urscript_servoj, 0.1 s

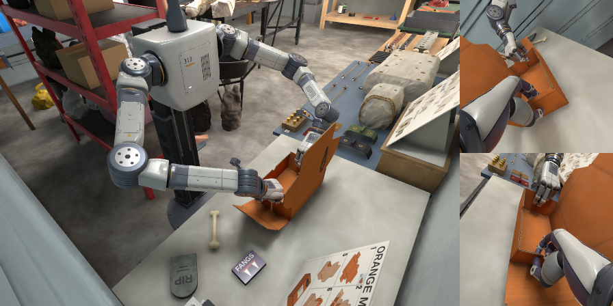R joints 66 44 -90 87 104 -43 -35, 529 -120 824, -15 9 -99, 39 92 3, 0, tips 16 37 106, 20 52 107, 7 45 62, -11 42 55, -22 42 51. L joints 59 39 -76 80 107 -56 -66, 546 110 832, 1 -11 -99, 0 99 -11, 9, tips 15 -33 123, 23 -57 124, 6 -57 123, -10 -44 56, -22 -42 51. Torso joints 709. Base. Camera 838 -639 1555, -51 56 -65, 77 64 -5
servoj([1.1597, 0.7648, -1.5675, 1.5262, 1.8171, -0.7509, -0.6055]) # right
rq_move(255) # right
set_thumb([0.016, 0.037, 0.106]) # right
set_index([0.020, 0.052, 0.107]) # right
set_middle([0.007, 0.045, 0.062]) # right
set_ring([-0.011, 0.042, 0.055]) # right
set_little([-0.022, 0.042, 0.051]) # right
servoj([1.0360, 0.6808, -1.3235, 1.3989, 1.8693, -0.9756, -1.1448]) # left
rq_move(231) # left
set_thumb([0.015, -0.033, 0.123]) # left
set_index([0.023, -0.057, 0.124]) # left
set_middle([0.006, -0.057, 0.123]) # left
set_ring([-0.010, -0.044, 0.056]) # left
set_little([-0.022, -0.042, 0.051]) # left
set_torso([0.709])
set_base([0.000, 0.000, 0.0000])

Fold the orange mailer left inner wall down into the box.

servoj([1.1477, 0.7465, -1.5718, 1.4889, 1.8343, -0.7672, -0.6124]) # right
set_thumb([0.020, 0.053, 0.096]) # right
set_index([0.022, 0.039, 0.098]) # right
set_ring([-0.011, 0.043, 0.056]) # right
set_little([-0.021, 0.041, 0.051]) # right
servoj([0.9620, 0.6881, -1.2377, 1.3408, 1.9968, -0.9890, -1.2885]) # left
rq_move(255) # left
set_thumb([0.019, -0.058, 0.113]) # left
set_index([0.021, -0.046, 0.120]) # left
set_middle([0.005, -0.046, 0.117]) # left
set_base([0.000, 0.000, 0.0002])
